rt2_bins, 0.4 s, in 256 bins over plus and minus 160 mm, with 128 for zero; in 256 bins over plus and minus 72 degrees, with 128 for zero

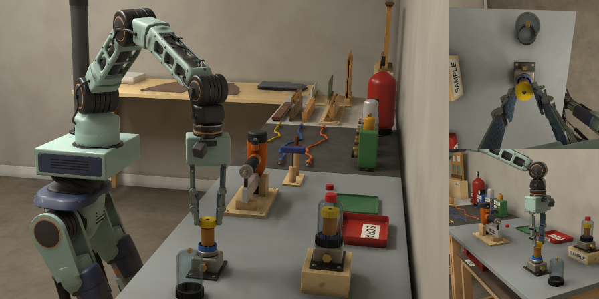R 486 -431 134, 0 0 -100, -95 -31 0, 37. Camera 877 -1858 636, -23 94 -23, 97 24 1

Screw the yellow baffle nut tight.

0 128 128 128 128 128 43 197
